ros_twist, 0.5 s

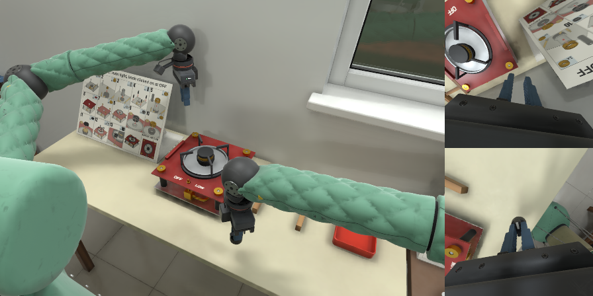R 490 -31 84, 0 0 -100, -59 -81 0, 11. L 717 382 231, 0 0 -100, 46 89 0, 22. Base. Camera 121 -279 731, 60 49 -63, 64 -76 2

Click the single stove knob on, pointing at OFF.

right_twist: {linear: {x: -0.022, y: 0.110, z: 0.038}, angular: {x: 0.00, y: -0.01, z: 1.30}}
right_gripper: {position: 0.007}
left_twist: {linear: {x: -0.001, y: 0.001, z: 0.000}, angular: {x: 0.00, y: 0.00, z: 0.00}}
left_gripper: {position: 0.022}
cmd_vel: {linear: {x: 0.000, y: 0.000}, angular: {z: 0.000}}
